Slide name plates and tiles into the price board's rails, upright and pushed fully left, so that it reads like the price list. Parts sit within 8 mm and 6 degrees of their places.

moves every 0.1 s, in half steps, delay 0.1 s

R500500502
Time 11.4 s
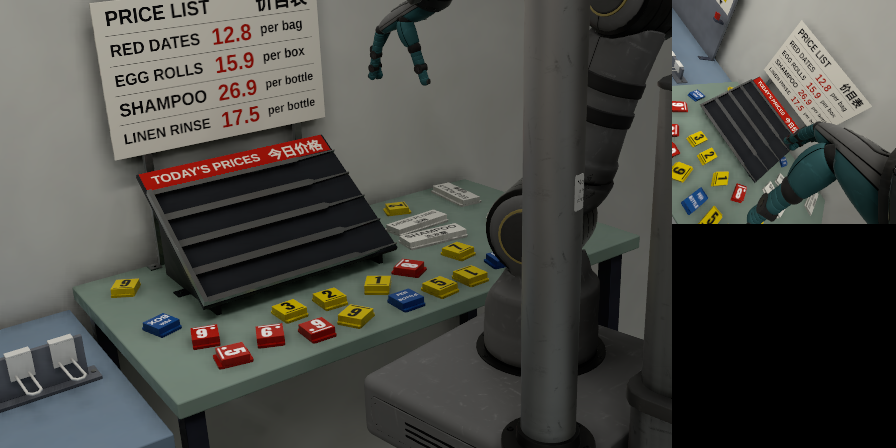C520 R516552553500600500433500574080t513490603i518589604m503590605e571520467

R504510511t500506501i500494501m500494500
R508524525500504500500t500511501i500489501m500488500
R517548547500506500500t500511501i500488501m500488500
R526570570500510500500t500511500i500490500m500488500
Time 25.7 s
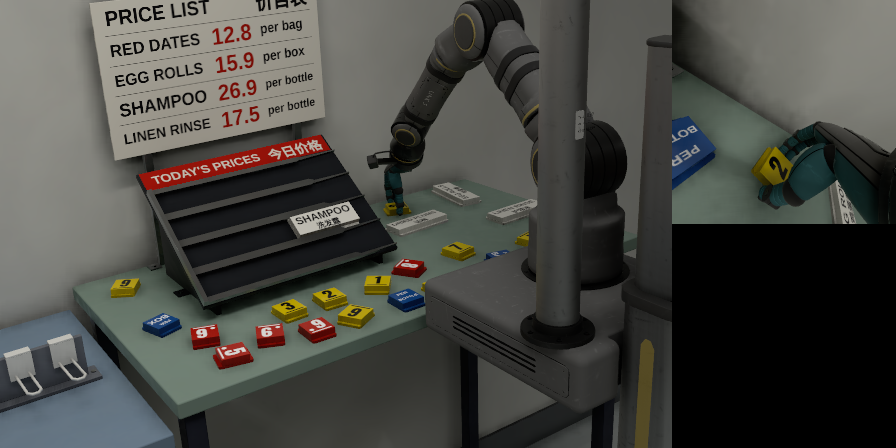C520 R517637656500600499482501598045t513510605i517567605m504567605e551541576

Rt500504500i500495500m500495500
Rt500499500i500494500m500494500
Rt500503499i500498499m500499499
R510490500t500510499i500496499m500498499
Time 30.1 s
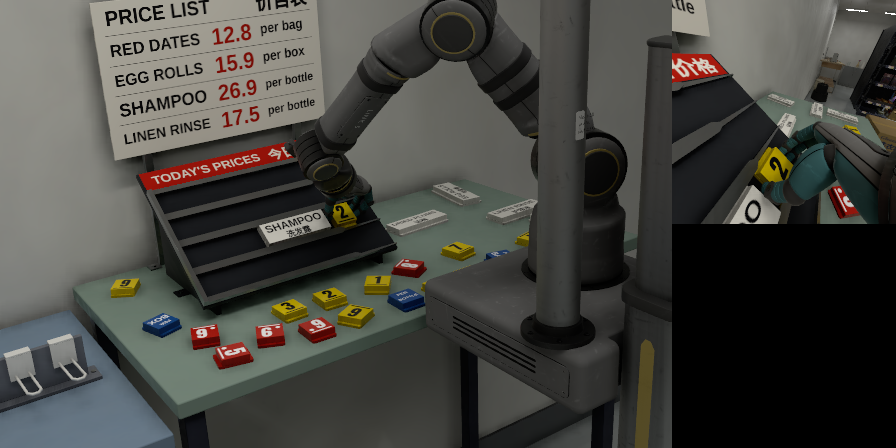C520 R491618597469582548584500554035t513514604i518562605m504562605e534530526

hold
R494500499t501508499i500495499m500497499
R489500495t500499500i500499500m500499500
R485500492i500501500m500501500
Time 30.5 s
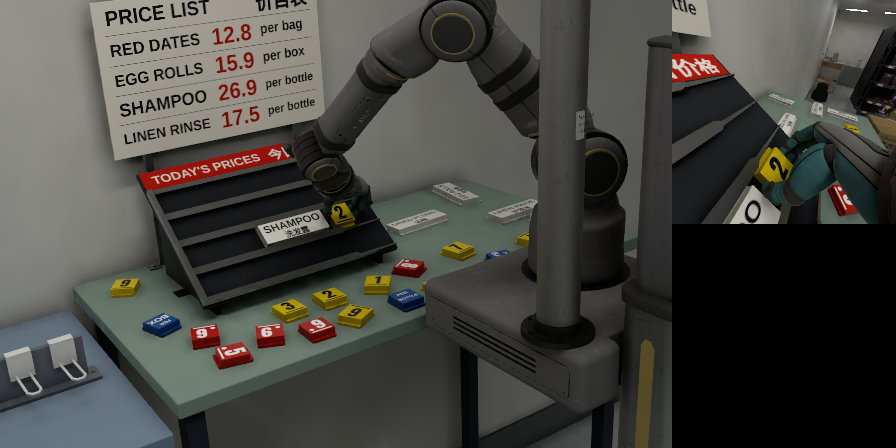C520 R490618597469582548584501554035t513514604i518562605m504562605e534530526

R489496493t500498500i500502500m500502500
R500482490t500499500i500503500m500503500
R521466491498500500500t500498500i500503500m500503500
R556458507492506498500t500493500i500508500m500508500e553462509
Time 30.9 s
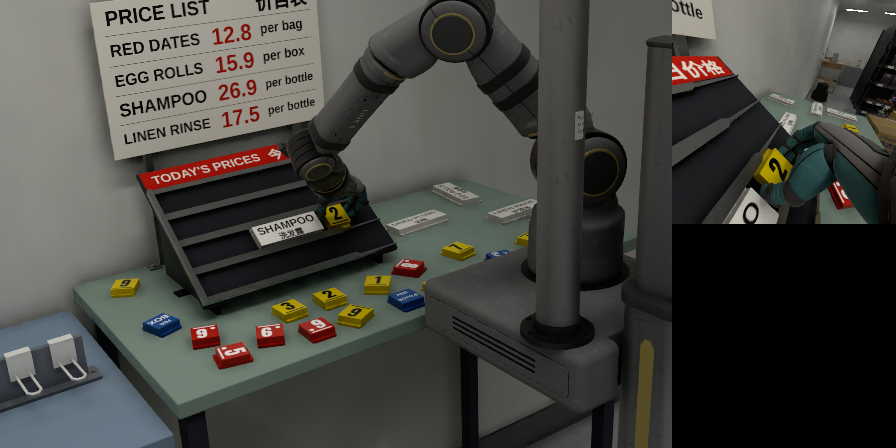C520 R489616595469582547584501554040t513512604i518565605m504565605e534530525

R591460532484510496500t500494500e567458522
R618470555478518497500e570460535
R634482569474524498500e564468542
R638492576471530499500i500501500e547478542
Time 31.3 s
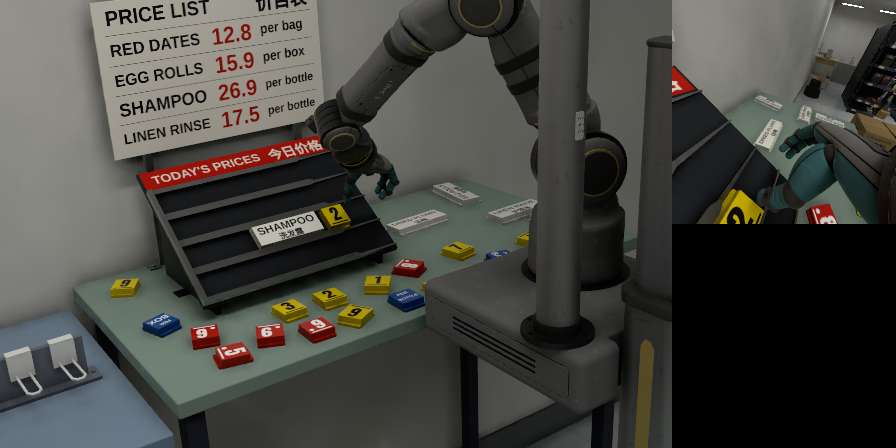C520 R501611599473586543587503549052t512506604i518571605m504572605e544524529

R637500580469536499500e529490542
R637504582469542501500e508502545
R635508582469548501500e491512553
R633512581471554501500e485518570
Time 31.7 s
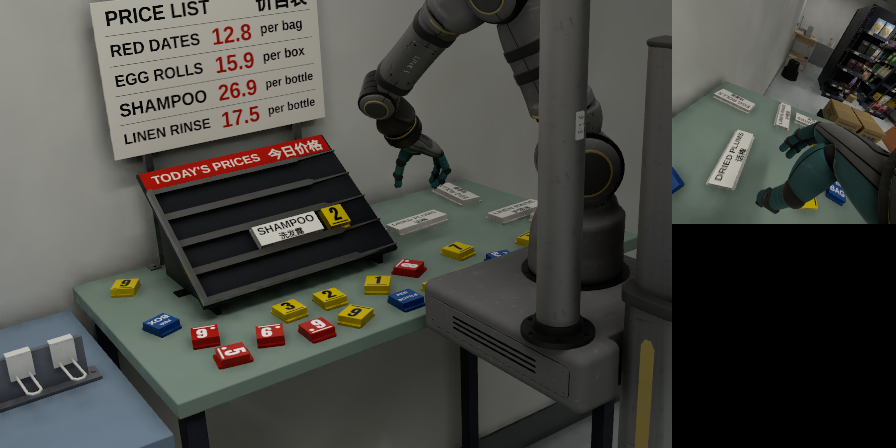C520 R525610612480593532595510530054t513506604i518572605m504572605e550521536

R629516580471558501500e488526592
R627520580471564499500e498536611
R625522579471568499500e513548626
R627528580473576500500e538562641
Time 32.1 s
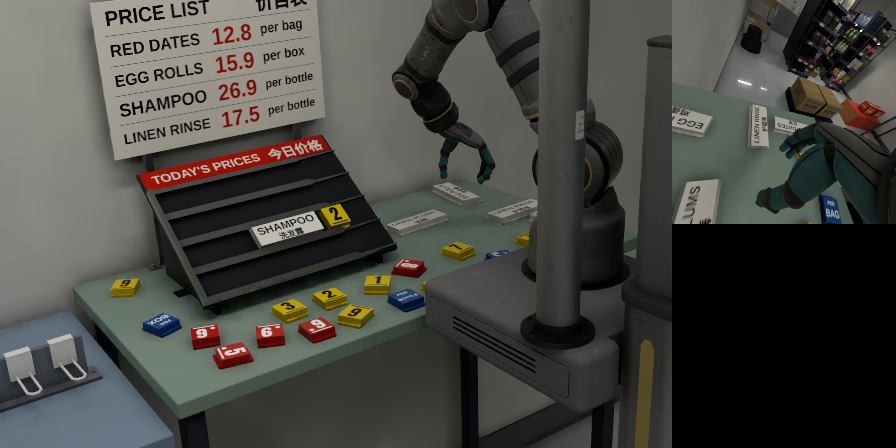C520 R547613625489597520599513494054t513506604i518572605m504572605e548525550

R629534580474582498500e563582651
R629544580476586496500e581606651
R622550576479586495500e590632641
R602556564483576494500e584642615
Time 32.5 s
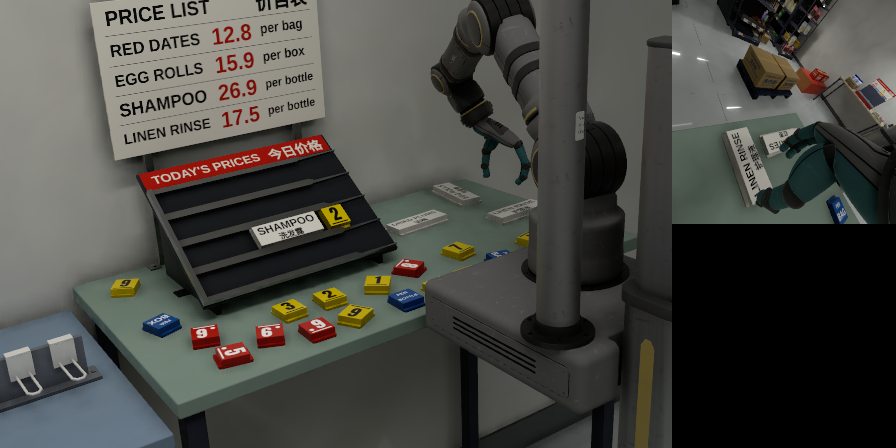C520 R571620640498600505582505443054t513506604i518572605m504572605e556538575

R581558548487562495500e571642583
R553556529493540496500e549610551
R529548515497522497500e533576526
R513532507
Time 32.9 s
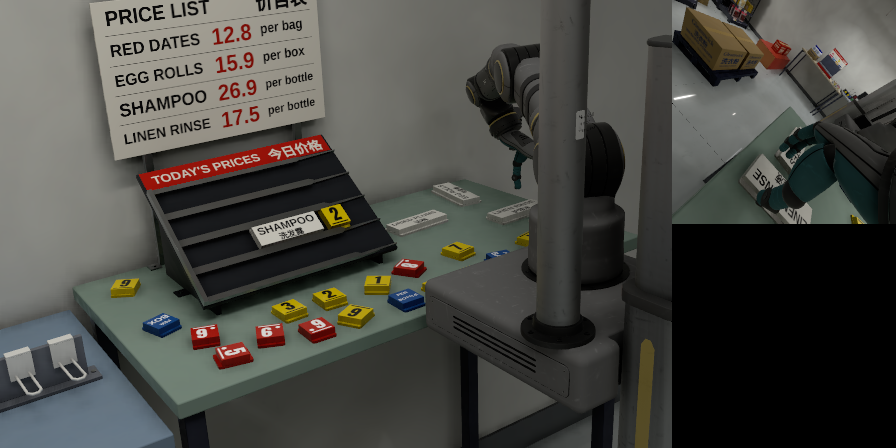C520 R584628647501600498559498420054t513506604i518572605m504572605e569562592

hold
hold
hold
hold
R498510500502502500500t500506500i500494500m500495500
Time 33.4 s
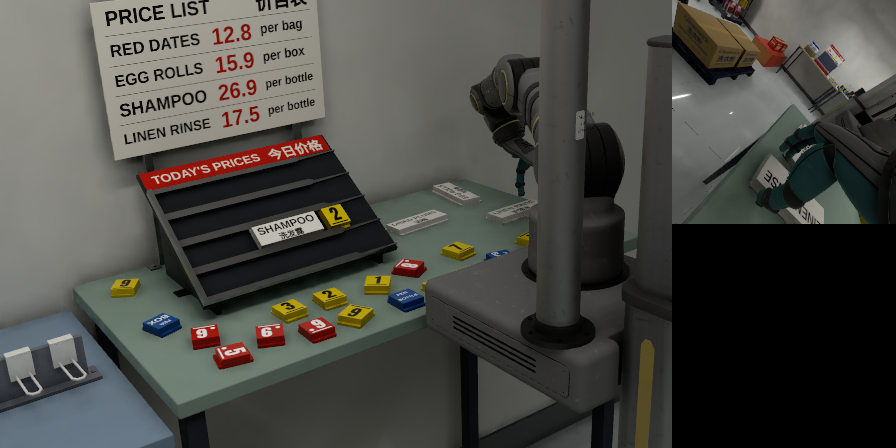C520 R585633648502600497556497417054t513506604i518572605m504572605e571567594

R498522500
R498524500m500495500e512510501
R498518500t500505500i500495500m500495500
Rt500504500i500495500m500495500
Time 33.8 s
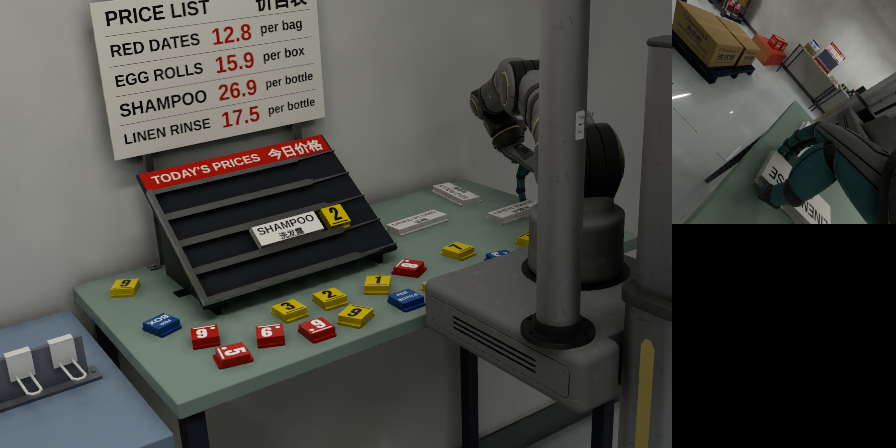C520 R585636648501600498555498417043t513511604i518567605m504567605e571568594

Rt500504500i500495500m500495500
Rt500504500i500495500m500495500
Ri500498500m500499500
Rt501512498i500494499m500497499
Rt502520496i499489497m500495498
R499490498t502521495i499488497m500494498
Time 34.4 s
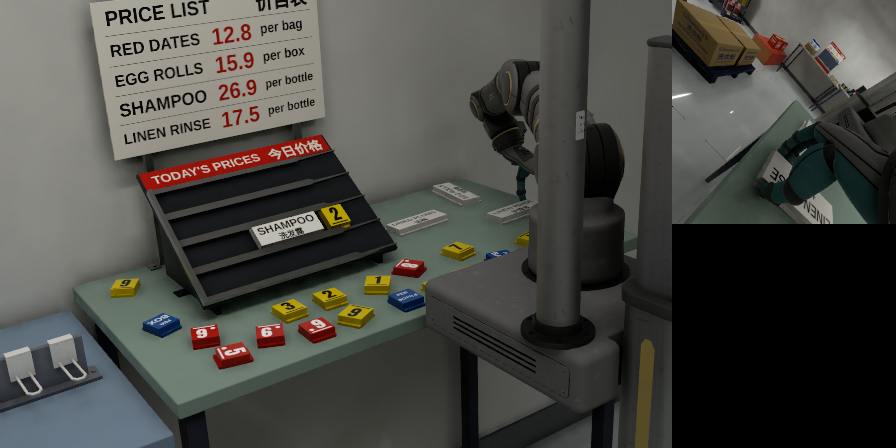C520 R585636648501600498555498417037t513513605i518562605m504563605e572569594

R497472495t502521495i499486497m500492498e510474492
R483454484505500503500t501521495e521436482
R463442464510500509500e533400467
R436442441517500514500i500486497e538374445
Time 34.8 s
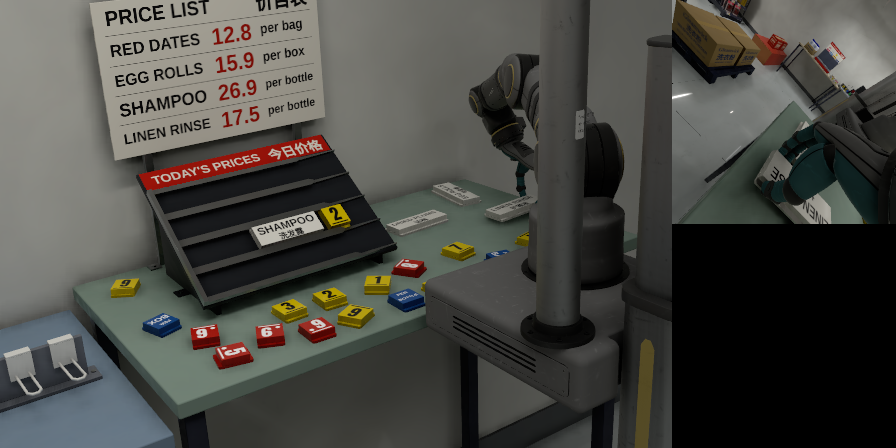C520 R584633647501600499555498417035t513515604i517562605m504563605e574564593

R412446419522500518500e542370428
R397454407528500521500e540380417
R388460399529500523500e534396411
R385468398529502525500e533416415
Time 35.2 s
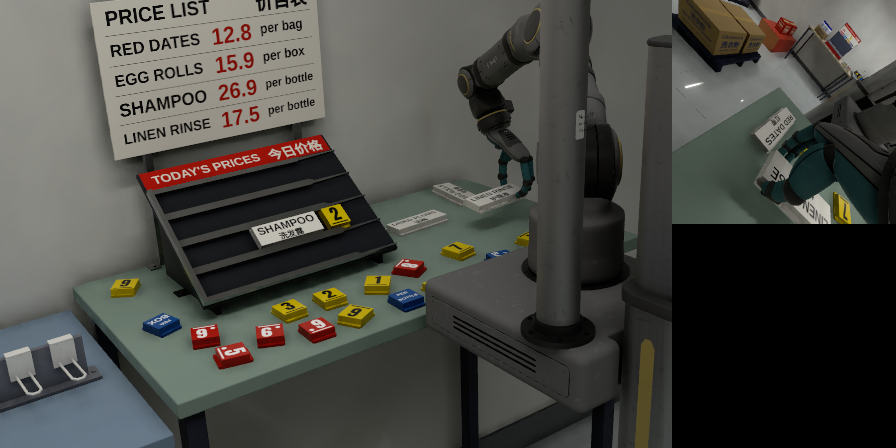C520 R571624636492599511555514418035t513515604i518562605m504563605e580543582

R383474398527502525500e533434422
R382482400527500525500e535452432
R382488400529500525500e535468447
R388500409527500523500e533486467
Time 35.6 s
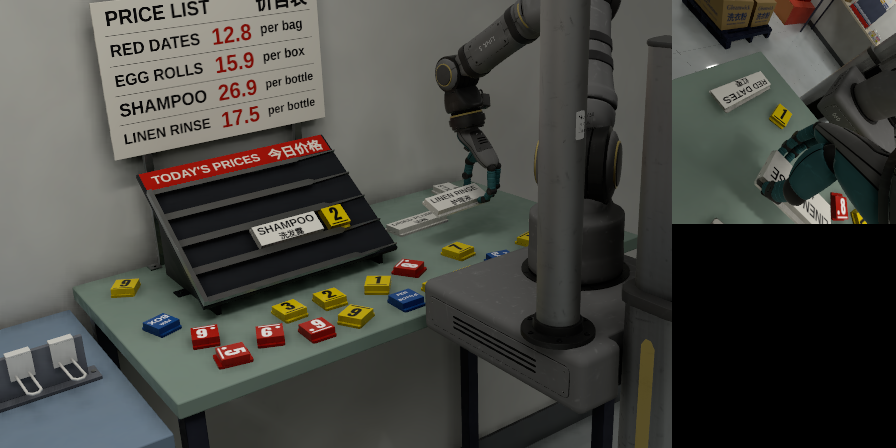C520 R550619619478593529551536422035t512515604i518562605m504563605e586530568

R400510429524500520500e521498489
R422520455517500516500e505506505
R449524480e496508516
R475520494e494508515
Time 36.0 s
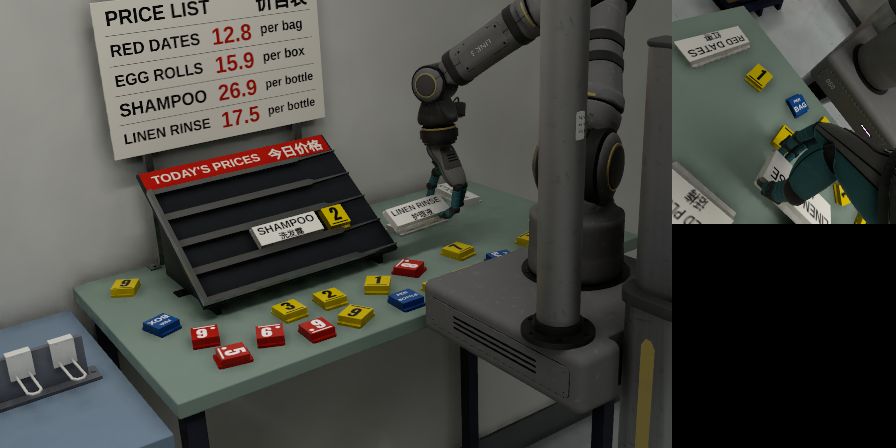C520 R533620606468585542546553429035t512515604i518562605m504563605e589528565

R489512502501500502500e498506510
hold
hold
hold
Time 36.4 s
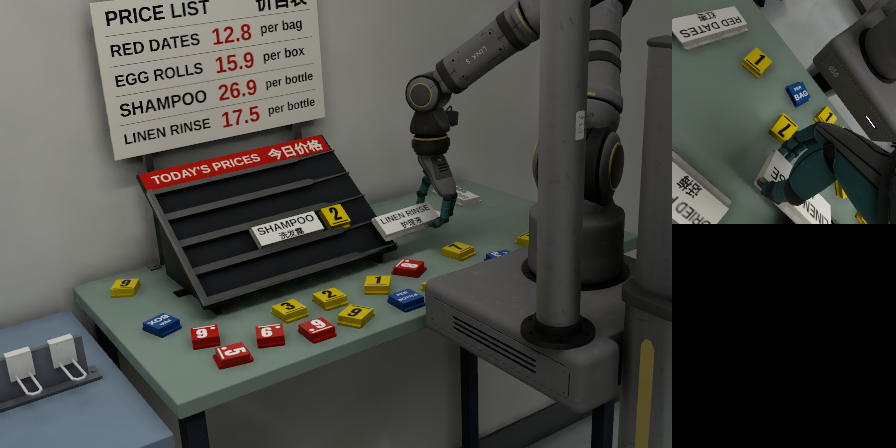C520 R529623605466583544545555430035t512515604i518562605m504563605e588529567

R497508505500506502500
R494516507500512502500
R489516504502512499500
R484512496506508493500
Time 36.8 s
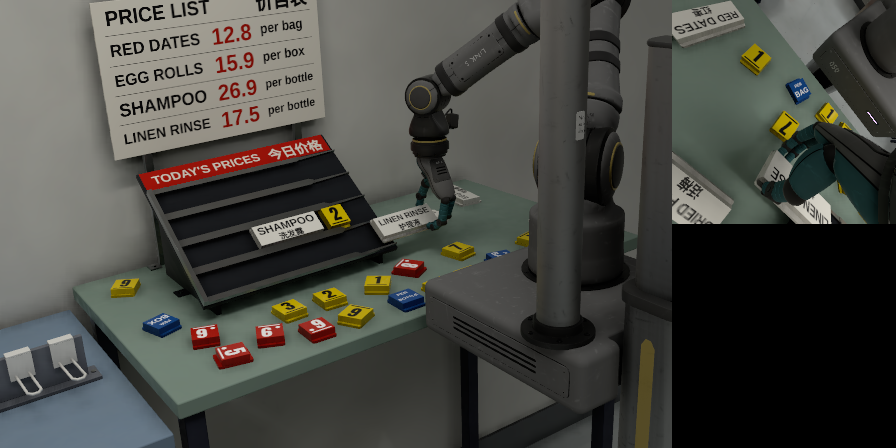C520 R529624606468583545542555428035t512515604i518562605m504563605e588530567

R477506486507502489500
R470502480507500489500
R459500474506500491500
R450500467503502495500
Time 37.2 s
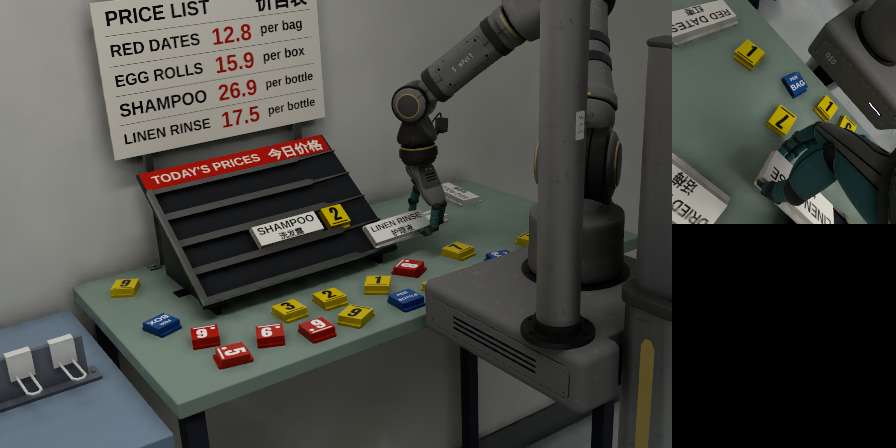C520 R525625604473583549544556430035t512515604i518562605m504563605e583530569

R445500464500502502500
R445500464496500507500
R445500464496500509500
R441500463494500507500
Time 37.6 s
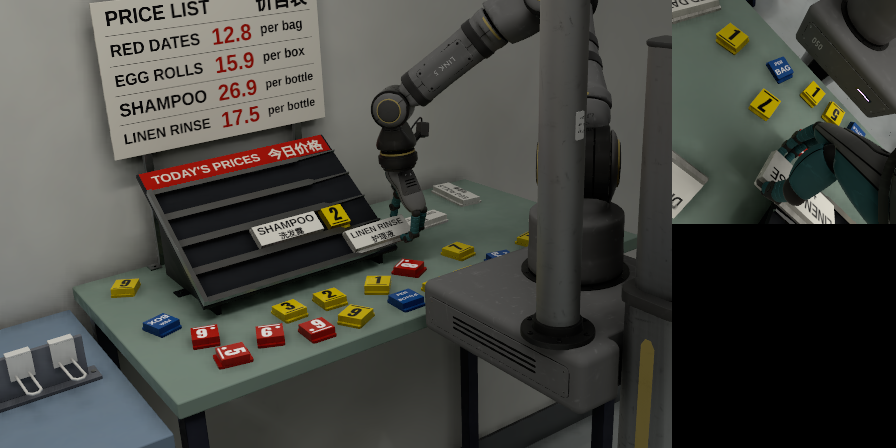C520 R515626598473583549543556429035t512515604i518562605m504563605e577530570

R439500463494498507500
R439502465494496507500
R444502468
R453502472
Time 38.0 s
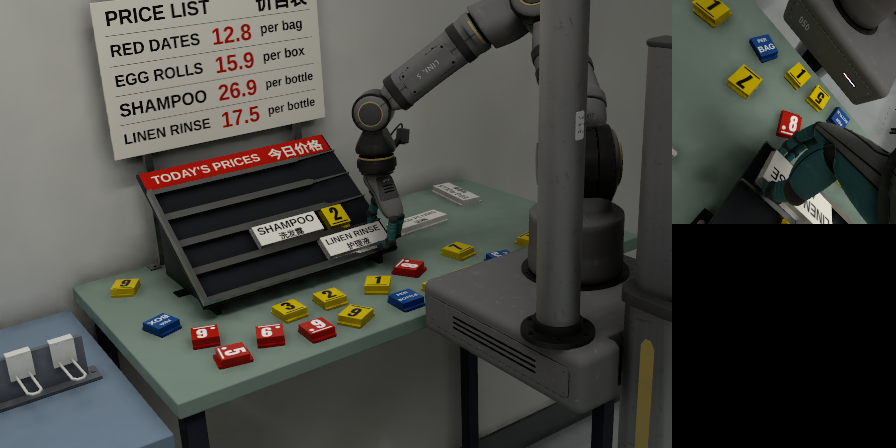C520 R506626592470583547541556428035t512515604i518562605m504563605e572532572

R471500483
R485500492
hold
hold
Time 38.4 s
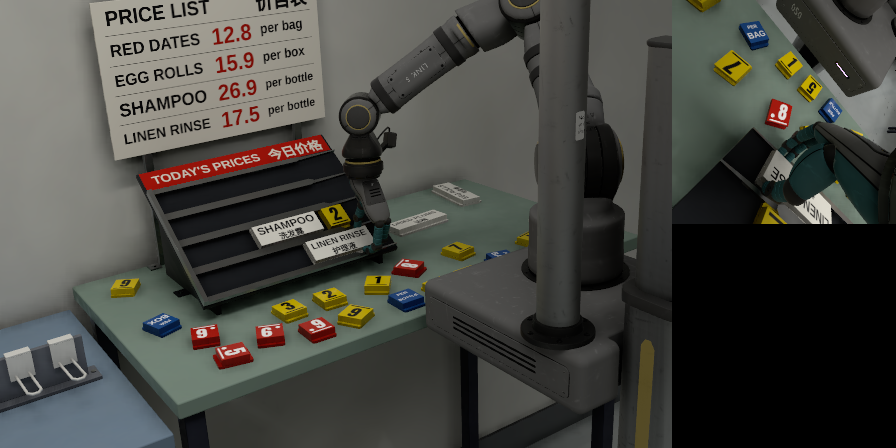C520 R500626588469583546541556428034t512515604i518562605m504563605e568533573

hold
R498500501t502516497i500490498m500494499
R496498499t501505499i500496499m500498499
R495498497t500499500i500501500m500501500
R497494497t499498500i500501500m500501500
R506482491500496498500t499498500i500502500m500502500
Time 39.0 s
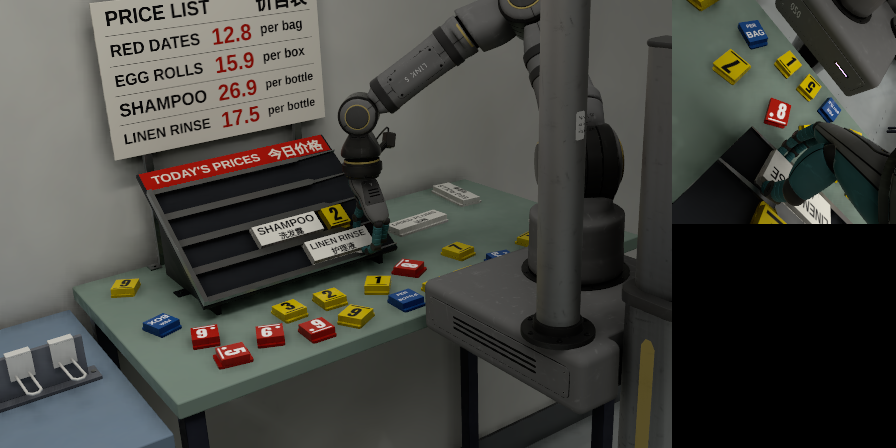C520 R499626587468583546541556428036t513515604i518563605m504564605e568533573

R523466491499492494500t499497500i500502500m500502500
R562458509500478484500t500495500i500506500m500505500
R597460534499462471500t500493500i500508500m500507500
R626472557497448460500
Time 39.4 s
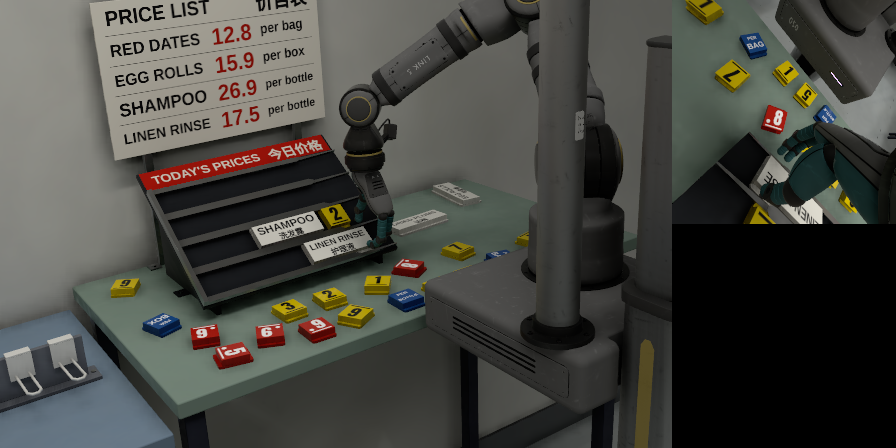C520 R501622586469584545545555429041t513512604i518565605m504566605e570530570

R639484570495438453500
R646494578493434453500
R647500583492430455500
R648506585490428456500
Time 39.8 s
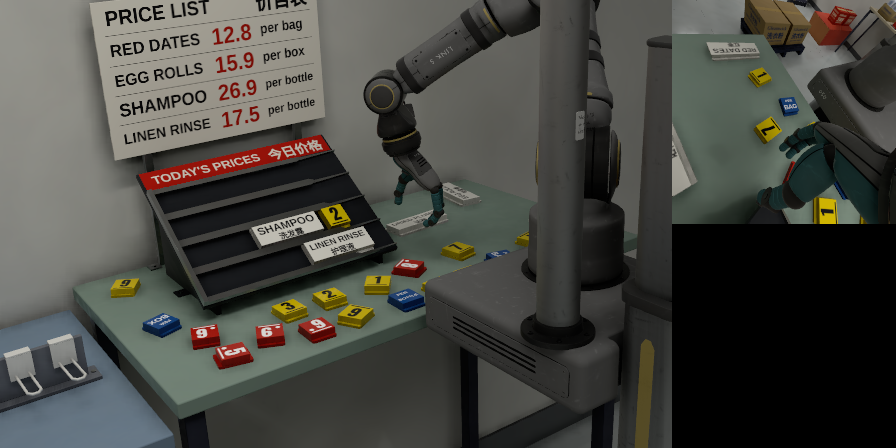C520 R525618597477591533579538451054t512506604i518572605m504572605e578529568

R648510585489428460500e545502494
R646514586488426462500e547504493
R646520586488426466500e549506491
R644526586485424470500
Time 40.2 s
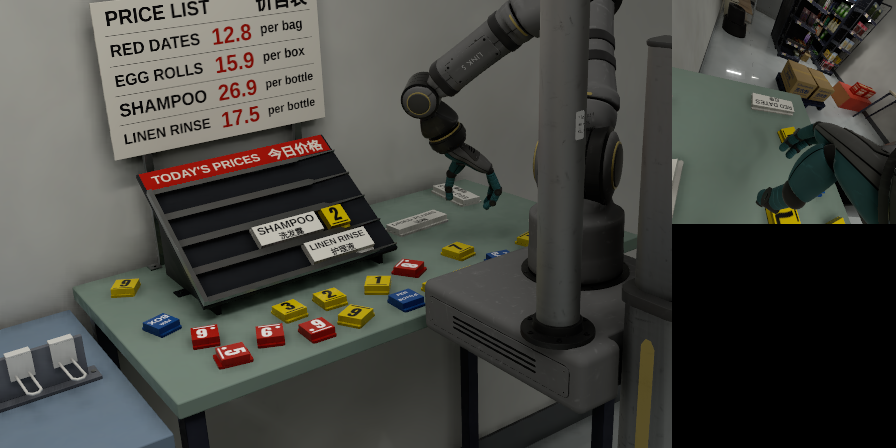C520 R551620611488597520598515488054t512506604i518572605m504572605e586529567

R642532584482426473500
R630538576483430477500
R612544566486440482500
R577546547491458487500
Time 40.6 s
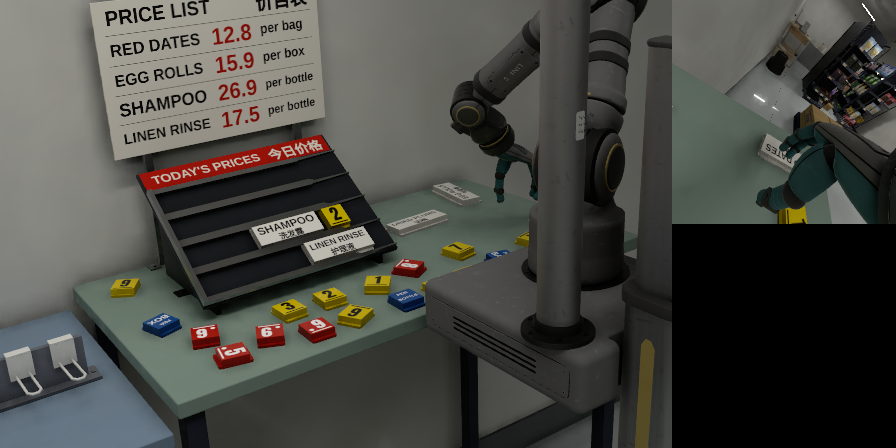C520 R572624623496600508597501525054t512506604i518573605m504572605e594531565

R547546528494474492500
R521532513e519520517
R507516506
hold
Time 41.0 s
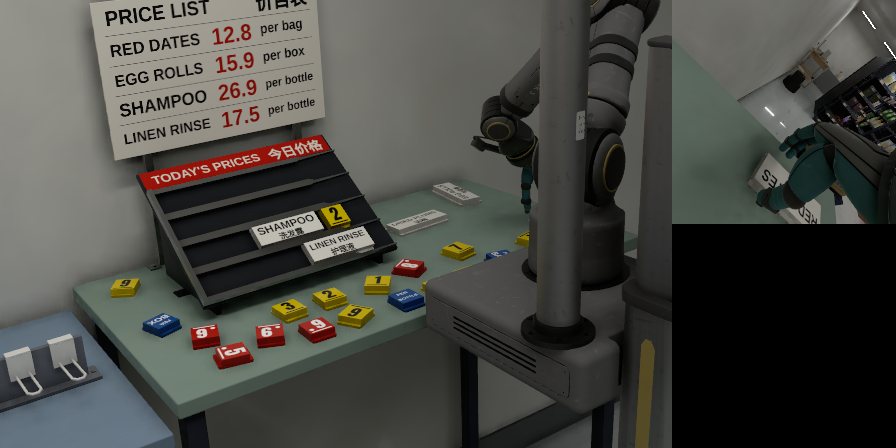C520 R586632631502600501588497548054t512506604i518573605m504572605e599534568

hold
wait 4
R500502500
hold
hold
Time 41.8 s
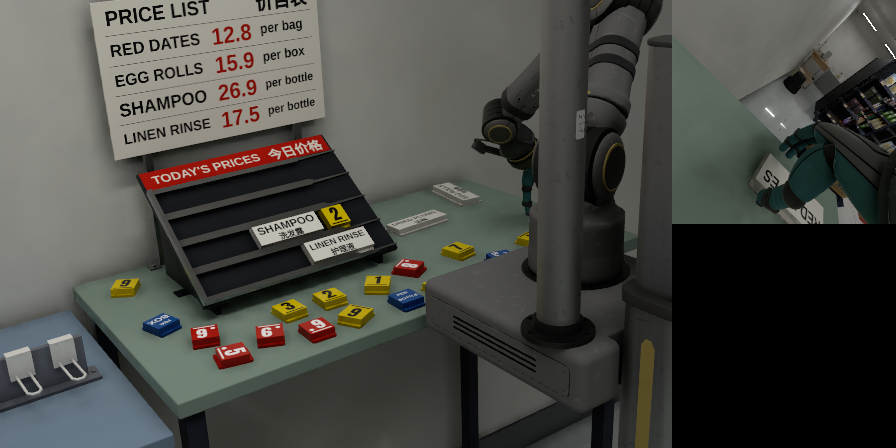C520 R586633631503600501587497548054t512506604i518573605m504572605e599535569

hold
R500510500t500504500i499497500m500497500
R500520500t500506500i499495500m500495500
R500522500m500495500
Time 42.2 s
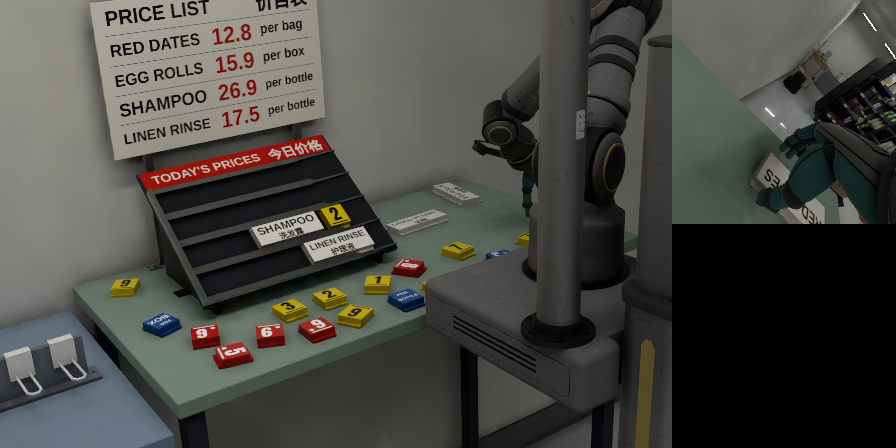C520 R586634631503600501587497548051t513507604i518571605m504571605e600535569

R500516500500500502500t500505500i500495500m500495500
R500508500t500504500i500495500m500495500
Rt500504500i500495500m500495500
Rt500504500i500495500m500495500
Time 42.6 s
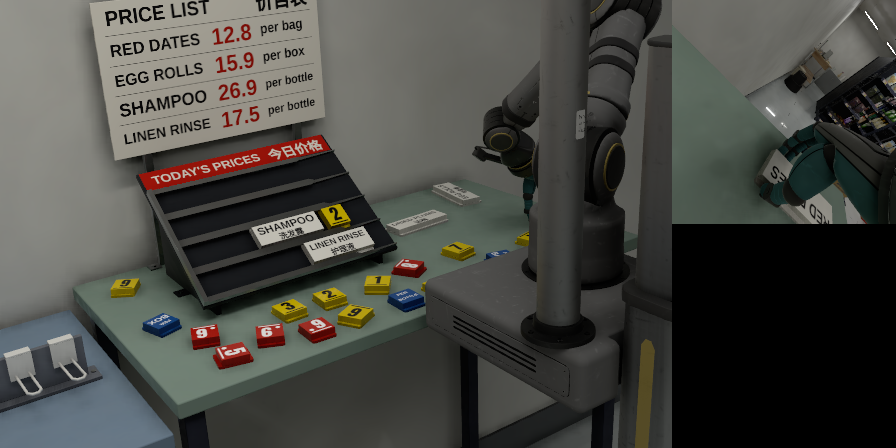C520 R586636631502600501587498549039t513513604i517565605m504565605e600537570

Rt500499500i500495500m500499500
Rt500504500i500498500m500499500
Rt501513498i500494499m500497499
R498488500t502521495i500490497m500494498
R494468501502504500500t502521495i500488497
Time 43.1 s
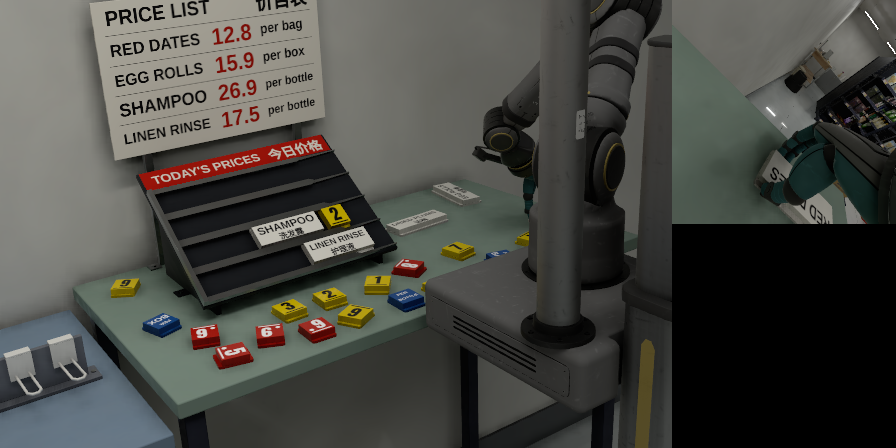C520 R586636631502600501587498549037t512514605i517563606m504563605e600537570

R473440502505516503500t502521495i500486497m500491498
R438418500510538509500
R402406499515558516500
R375404499518574521500e451494515
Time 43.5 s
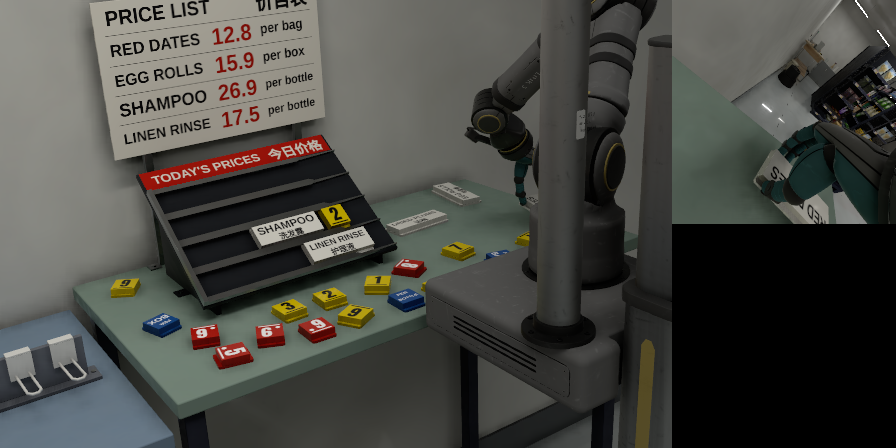C520 R580626631499600505593499536034t513515604i518562605m504563606e597533568

R360408499518582527500
R352414499515586532500
R348420499513588540500
R344426500510588546500
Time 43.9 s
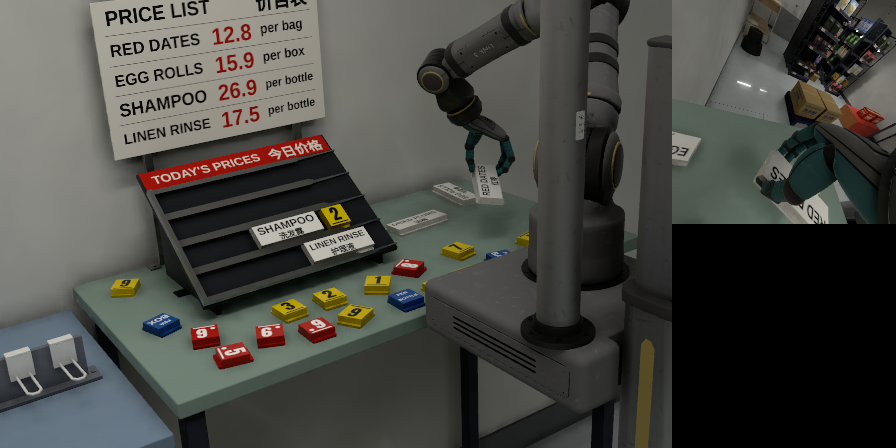C520 R555610631489597519599514490034t513515604i518562605m504563606e588533571

R343432501509586549500
R340438505508584553500
R350452507506576553500
R368472511502566550500
